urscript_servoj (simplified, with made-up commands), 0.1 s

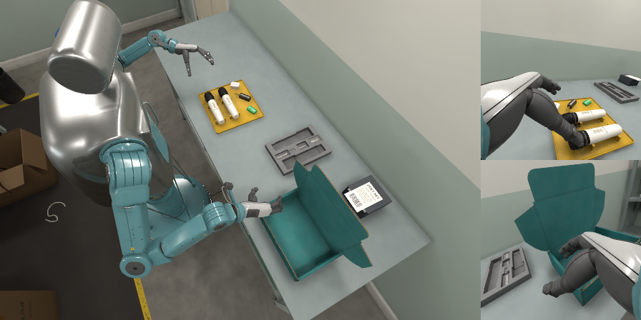R joints -21 29 29 136 36 -52 70, 425 -373 125, 59 53 -61, 66 -75 0, 73, tips 15 4 125, 21 92 126, 4 91 125. L joints -14 44 27 126 86 -53 22, 416 290 167, 16 -76 -63, -99 -7 -16, 96, tips 15 12 123, 21 -106 124, 4 -106 125. Torso joints 282. Base. Camera 244 -614 939, 16 44 -88, 91 -40 -3
right: servoj([-0.3635, 0.4976, 0.5081, 2.3674, 0.6238, -0.9112, 1.2304])
right: rq_move(60)
right: set_thumb([0.015, 0.004, 0.125])
right: set_index([0.021, 0.092, 0.126])
right: set_middle([0.004, 0.091, 0.125])
left: servoj([-0.2411, 0.7709, 0.4715, 2.2055, 1.5055, -0.9288, 0.3890])
left: rq_move(0)
left: set_thumb([0.015, 0.012, 0.123])
left: set_index([0.021, -0.106, 0.124])
left: set_middle([0.004, -0.106, 0.125])
set_torso([0.282])
set_base([0.000, 0.000, 0.0000])

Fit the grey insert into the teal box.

right: servoj([-0.1040, 0.3927, 0.2362, 2.3959, 0.2161, -1.2006, 1.3744])
right: rq_move(56)
right: set_thumb([0.015, 0.003, 0.125])
left: servoj([-0.2408, 0.7723, 0.4777, 2.1882, 1.5204, -0.9324, 0.3590])
